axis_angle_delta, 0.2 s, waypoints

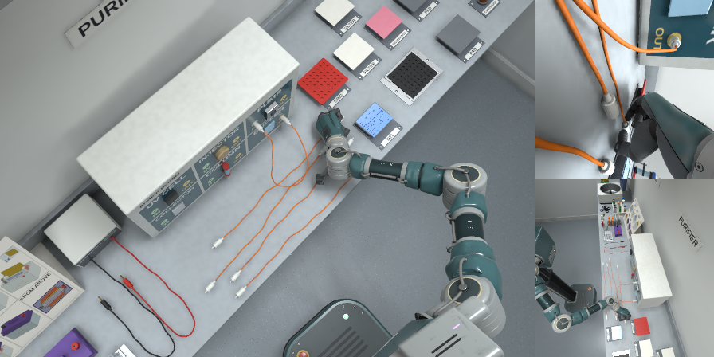R 600 -404 3, 6 -76 -64, 100 9 -1, 8, tips 17 30 107, 18 64 108, 6 44 74, -10 41 66, -22 40 59. Base. Camera 292 161 1483, 20 -19 -96, -66 -76 1

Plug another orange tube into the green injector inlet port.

position: 0.0 0.0 0.0; gripper: 0.5; thumb: 0.0 0.1 0.0; index: 0.0 -0.5 0.0; middle: 0.0 0.0 0.0; ring: 0.0 0.0 0.0; little: 0.0 0.0 0.0
base: 0.0 0.0 0.0
